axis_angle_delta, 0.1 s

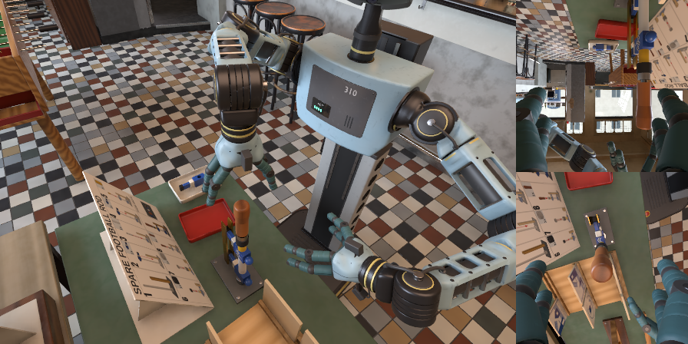R 506 48 401, 0 0 -100, -92 40 0, 112, tips 19 -66 131, 19 66 131, -19 66 131, -19 -66 131. L 428 198 294, -7 -92 -38, 100 -7 0, 112, tips 19 66 131, 19 -66 131, -19 -66 131, -19 66 131. Base. Camera 774 363 847, -51 -50 -70, -72 69 3

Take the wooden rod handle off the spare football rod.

right position: -0.1 -0.1 0.0; rotation: 0.85 -0.51 0.13 0.1; thumb: 0.0 0.0 0.0; index: 0.0 0.0 0.0; middle: 0.0 0.0 0.0; ring: 0.0 0.0 0.0
left position: -0.1 -0.1 0.0; rotation: 0.90 -0.32 0.28 0.1
base: 0.7 1.3 0.0
